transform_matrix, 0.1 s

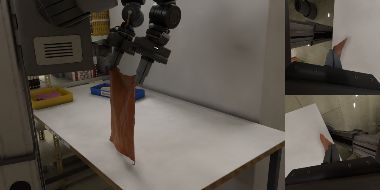R 271 -141 310, -45 -6 -89, -88 -12 46, 2. L 238 92 309, -46 -6 -88, 88 12 -47, 2. Base. Camera 22 -938 514, 29 91 -29, 95 -32 -4
right matrix: 0.138 -0.880 -0.454 0.271 -0.990 -0.122 -0.064 -0.141 0.001 0.459 -0.889 0.310; gripper: 0.002
left matrix: -0.131 0.877 -0.463 0.238 0.991 0.116 -0.060 0.092 0.001 -0.467 -0.884 0.309; gripper: 0.002
base: 0.000 0.000 0.000

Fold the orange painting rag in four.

right matrix: 0.136 -0.885 -0.446 0.289 -0.991 -0.120 -0.063 -0.138 0.002 0.450 -0.893 0.294; gripper: 0.000
left matrix: -0.137 0.883 -0.449 0.258 0.991 0.123 -0.060 0.095 0.003 -0.453 -0.892 0.294; gripper: 0.000
